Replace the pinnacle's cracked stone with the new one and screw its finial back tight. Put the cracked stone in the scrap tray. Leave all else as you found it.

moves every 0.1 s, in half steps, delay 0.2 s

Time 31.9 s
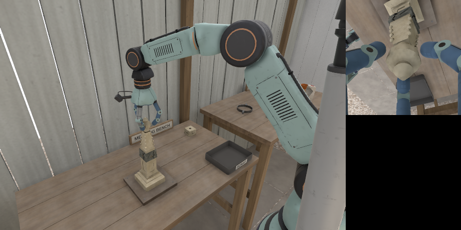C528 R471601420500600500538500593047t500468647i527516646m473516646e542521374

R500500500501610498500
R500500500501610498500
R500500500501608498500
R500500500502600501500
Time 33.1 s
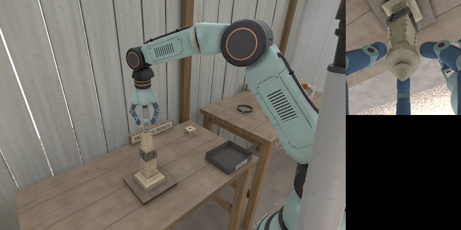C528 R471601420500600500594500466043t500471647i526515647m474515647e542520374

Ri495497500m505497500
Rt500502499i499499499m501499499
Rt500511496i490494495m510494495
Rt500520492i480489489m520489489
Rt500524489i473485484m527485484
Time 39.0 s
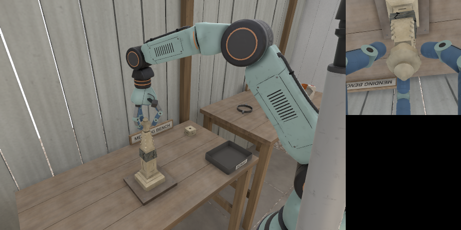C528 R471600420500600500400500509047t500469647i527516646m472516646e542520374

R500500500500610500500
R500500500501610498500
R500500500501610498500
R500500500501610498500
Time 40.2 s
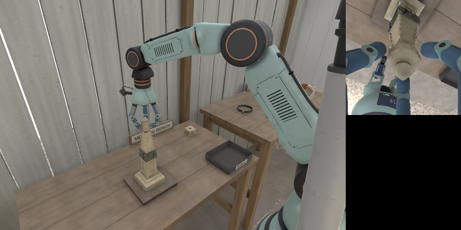C528 R471600420500600500585500552047t500469647i527516646m472516646e542521374

R500500500501602498500
R500500500501562498500
R500500500500522500500
hold
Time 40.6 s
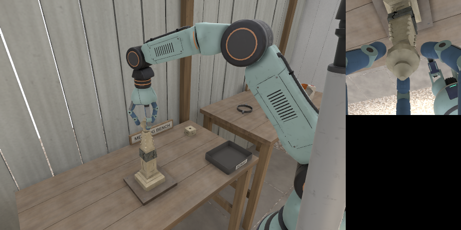C528 R471600420500600500597500475047t500469647i527516646m472516646e542521374

hold
Rt500505500i496497500m504498500
hold
Rt500505500m504498500
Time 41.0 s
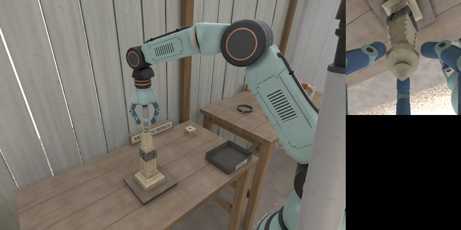C528 R471600420500600499594500465047t500469647i527516646m472516647e542520374

Rt500501500i496498500m504498500
Rt500499500i496498500m504498500
Ri496498500m501499500
Rt500506498i495497498m505497498
Rt500515494i485491492m516491492
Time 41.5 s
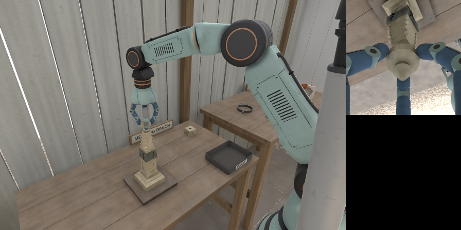C528 R471600420500600500594500465038t500471647i522513647m477513647e542521374

Rt500517493i481489490m520489490
Rt500516494
R500498500500492500500
R500498500500454500500t500516494i481489490m519488490
R500498500500414500500m520488490
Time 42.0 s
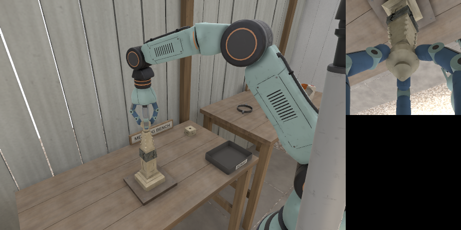C528 R471601420500600499595500468034t500474646i521512646m479513646e542521374

R500498500499396502500t500517493i480488489m521488489
R500498500499390502500t500518492i479487488m522487488
R501498498499390502500t500520491i476486486m524486486
R501498498499390502500t500521490i475485485m526485485
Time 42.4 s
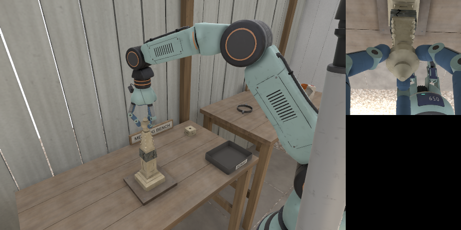C528 R471601420500600500596500528034t500474646i521512646m479513646e542521374

R501498498499392502500
R501498498499390502500t500521491
R502498499500392500500
R502498499500390500500
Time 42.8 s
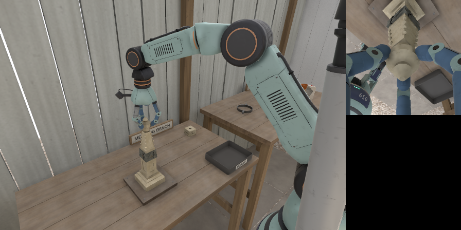C528 R471601420500600500544500590033t500475646i521513646m479513646e542520374

R502498499498390501500
R502498499498392501500
R502498499500390500500
R502498499500392500500
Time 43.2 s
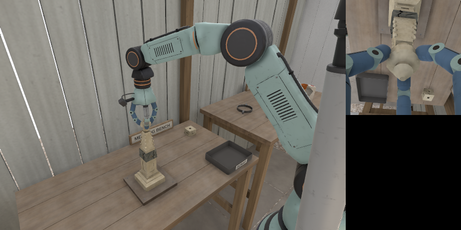C528 R471601420500600500463500593033t500475646i521513646m479513646e542520374

R502498501498392501500
R502498501498390501500
R502498501500392500500
R502498501500392500500
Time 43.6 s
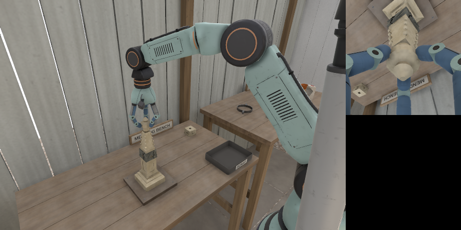C528 R471600420500600500407500537033t500475646i521513646m479513646e542520374

R502498501498392501500
R502500501498390501500
R502500501500390500500
R501498498500400500500
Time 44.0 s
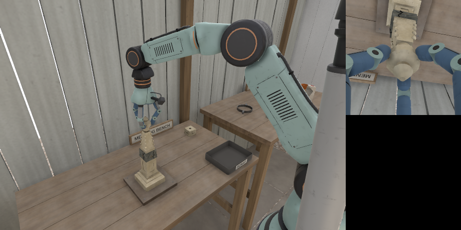C528 R471600420500600500410500456033t500475646i521513646m479513646e542520374

R501494498500438500500
R502492501
R502494501500496500500
hold
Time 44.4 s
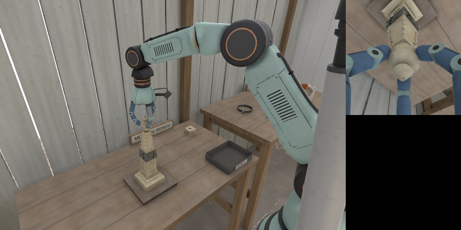C528 R471600420500600500450500414033t500475646i521513646m479513646e542520374

hold
R502486501500502500500
R504474501500504500500
R517478513500506500500
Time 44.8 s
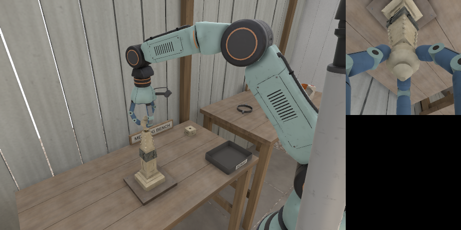C528 R471599420500600500450500413033t500475646i521513646m479513646e542520374

R529494529500512500500
R543522541500520500500m526486485
R549548547500526500500
R549568547500532500500
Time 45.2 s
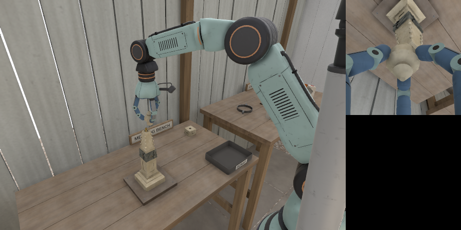C528 R476596425500600500444500417033t500475646i521513646m479513646e544519375

R543576541501534498500
R536578535501536498500
R531580529502536499500
R528578526502536501500
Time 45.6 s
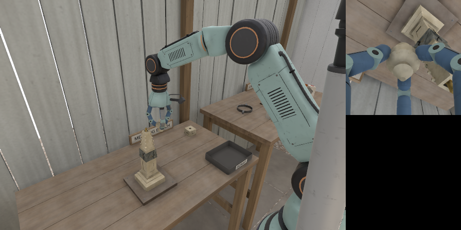C528 R486614435500600499423500436033t500475646i521513646m479513646e546521381

R527578524500536500500
R523580523500536500500
R521580520501536498500
R521582520502536499500
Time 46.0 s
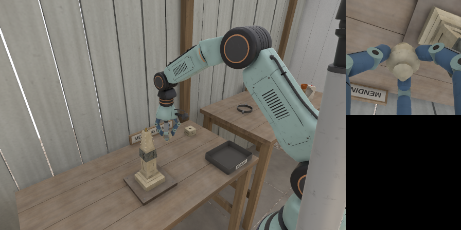C528 R491629440500600499410500456033t500475646i521513646m479513646e545525385

R523586521502536501500
R525590521500536500500
R523590523500534500500
R519588520502528501500
